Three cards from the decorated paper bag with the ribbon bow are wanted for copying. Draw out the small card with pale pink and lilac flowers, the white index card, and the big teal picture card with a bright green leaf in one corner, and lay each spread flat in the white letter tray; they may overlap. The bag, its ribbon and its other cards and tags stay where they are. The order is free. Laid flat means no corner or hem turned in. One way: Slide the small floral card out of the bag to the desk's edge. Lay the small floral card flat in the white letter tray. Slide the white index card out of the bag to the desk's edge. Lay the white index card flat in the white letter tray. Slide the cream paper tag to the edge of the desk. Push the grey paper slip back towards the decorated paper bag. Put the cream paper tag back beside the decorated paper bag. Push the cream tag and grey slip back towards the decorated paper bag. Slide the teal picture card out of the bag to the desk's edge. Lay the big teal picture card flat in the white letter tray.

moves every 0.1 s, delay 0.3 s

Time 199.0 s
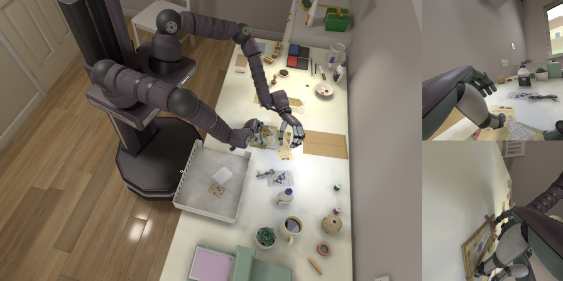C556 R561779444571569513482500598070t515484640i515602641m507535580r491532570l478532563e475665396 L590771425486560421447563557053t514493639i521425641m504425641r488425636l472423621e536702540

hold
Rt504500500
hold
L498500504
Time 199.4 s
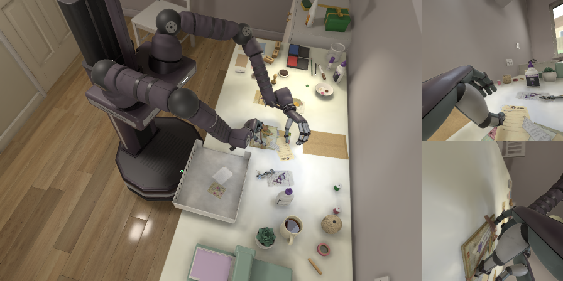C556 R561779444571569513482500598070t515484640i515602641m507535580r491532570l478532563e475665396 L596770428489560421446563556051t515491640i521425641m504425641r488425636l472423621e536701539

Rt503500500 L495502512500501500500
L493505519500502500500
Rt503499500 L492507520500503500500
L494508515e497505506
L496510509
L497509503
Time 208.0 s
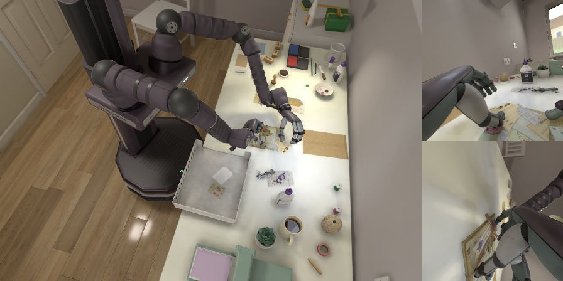C556 R561779444571569513482500598071t515483639i515602640m507535580r491532570l478532562e475665396 L591775432487560421447563557049t515490639i521425641m504425641r488425636l472423621e535703543

Ri501500501 L493497505
L496492502500499500500t501506500
Rt503500501 L499485500
L499483500t500501500
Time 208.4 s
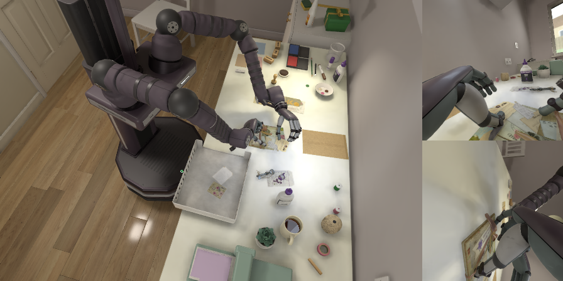C556 R561779444571569513482500598071t515483639i516602640m507535580r491532570l478532562e475665396 L588775436490560421445563555049t515489639i521425641m504425641r488425636l472423621e533704550

Ri501500500 Lt499497501
Rt501504501i500497500 Lt499496501
Rt501511503i500489501m500500497r500501497l500500498
Rt500519504i500481501m500500496r500500496l500500497
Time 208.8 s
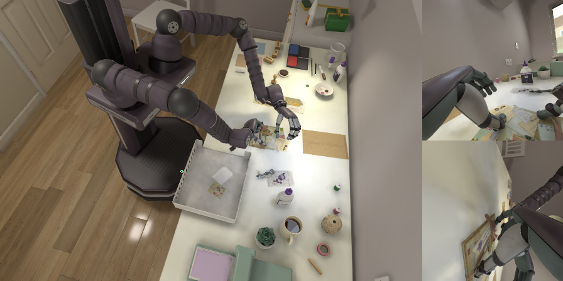C556 R561779444571569513482499598070t515483640i515601641m507535580r491532570l478532562e475665396 L588771436491560421445563554055t516495638i521425641m504425641r488425636l472423621e533702552

Ri501481501m500500496r500500496
Rt502512501i501489500m500500496r500501496l500501497
Rm500500496r500501496l500501497
Rt503501498i501497499m500500496r500501497l500501497
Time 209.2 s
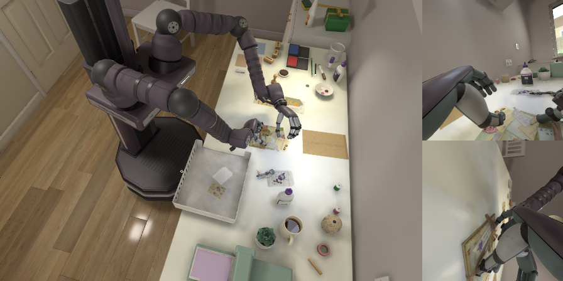C556 R561779444571569513482500598066t513486641i514598641m507535578r491533568l478532561e475665396 L587770436491560421445563554051t515491639i521425641m504425641r488425636l472423621e533701553

Rm500500496r500501497l500501497
Rt503499499i501498500m500500496r500501497l500501497
Rt503500499m500501499r500501499l500501499
Rt503499499i501499500m500500502r500500502l500500501 L501499495
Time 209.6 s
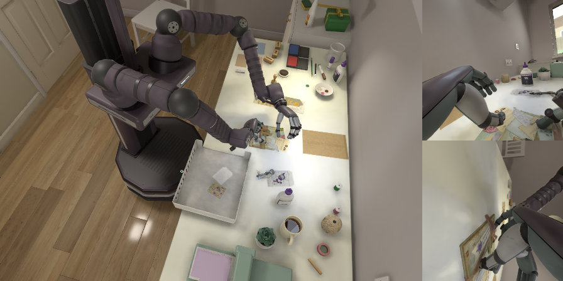C556 R561779444571569513482499598050t512498642i514590641m507536572r491533563l478533557e475665396 L587770436491560421445563554050t515491639i521425641m504425641r488425636l472423621e533701553

Rm500500504r500499503l500499503 L505500485500501500500
Rt502500500i501498500m500499504r500499504l500499503 L508502475500502500500
Rm500500504r500499503l500499503 L510503469500502500500
Rm500500503r500499503l500499503 L510504469500502500500e506509464
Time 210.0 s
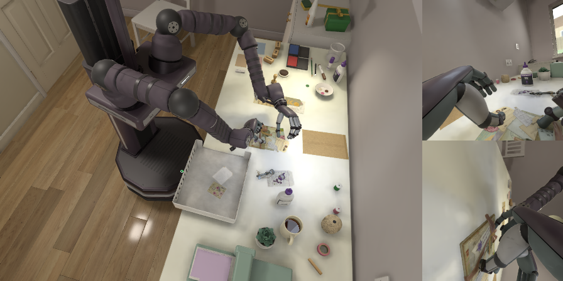C556 R561779444571569513482499598051t513497640i514590641m507536570r491535561l477534555e475665396 L588770436491560421445563554051t515491639i521425641m504425641r488425636l472423621e533701553

Rm500500503r500499502 L510505471500502500500e504510465
Rr500500502 L508506477
Rm500500502l500500501 L504509486
Rr500500501 L501510494
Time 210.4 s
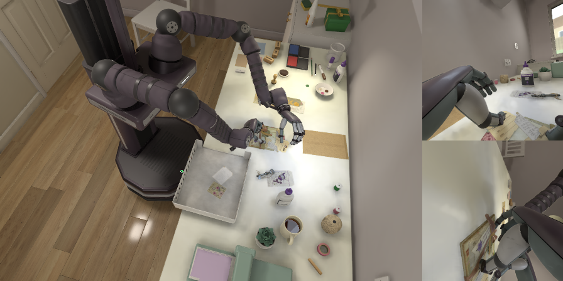C556 R561779444571569513482499598051t513497640i514590640m507535574r491533565l478533558e475665396 L590771428489560421446563555051t515491639i521425641m504425641r488425636l472423621e535702543

Ri501499500
Rl500500501 L498502500
Rr500500501 L494501502
L490501503t498502500
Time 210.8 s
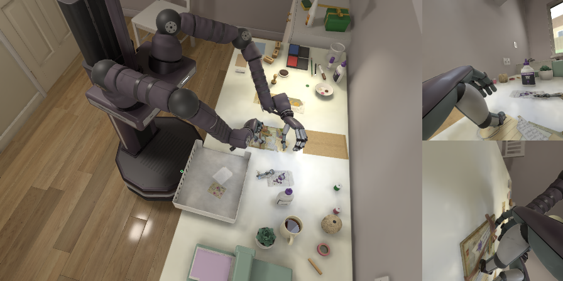C556 R561779444571569513482499598051t513497640i514590640m507535577r491533567l478532560e475665396 L593774422488560421446563556050t515491639i521425641m504425641r488425636l472423621e535705535

L487500504
Rm500500501 L486499505t498504501
L485499506t499505501
L487499505
